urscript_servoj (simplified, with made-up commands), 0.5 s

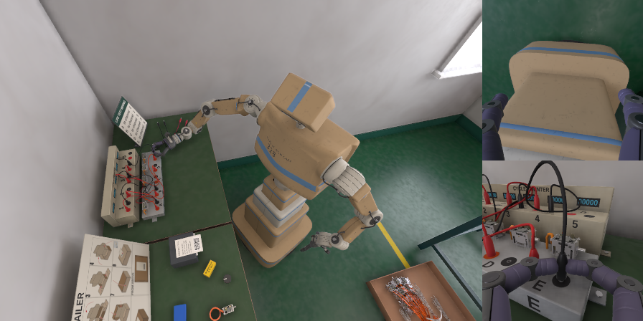R joints 53 61 -125 48 62 -6 -157, 531 -595 852, 100 2 -9, 1 -100 -1, 5, tips 0 -12 129, 0 10 129. L joints -32 28 -7 84 -45 -37 -123, 26 314 502, -13 -23 -96, 99 7 -15, 126, tips 0 75 146, 0 -74 147. Torso joints 447. Base. Camera 655 374 1890, -39 -46 -80, -79 62 2
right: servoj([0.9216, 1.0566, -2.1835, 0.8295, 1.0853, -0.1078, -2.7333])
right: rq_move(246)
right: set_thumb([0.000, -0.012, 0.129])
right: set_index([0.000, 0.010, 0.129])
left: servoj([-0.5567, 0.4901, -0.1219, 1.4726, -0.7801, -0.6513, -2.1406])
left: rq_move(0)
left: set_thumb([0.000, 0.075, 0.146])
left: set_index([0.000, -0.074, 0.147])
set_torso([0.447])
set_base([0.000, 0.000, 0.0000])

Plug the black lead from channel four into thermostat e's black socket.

right: servoj([0.8422, 0.9924, -2.1425, 0.6981, 1.0932, -0.0999, -2.6738])
right: rq_move(255)
right: set_thumb([0.000, 0.002, 0.120])
right: set_index([0.000, -0.012, 0.115])
left: servoj([-0.5563, 0.4900, -0.1215, 1.4742, -0.7820, -0.6533, -2.1386])
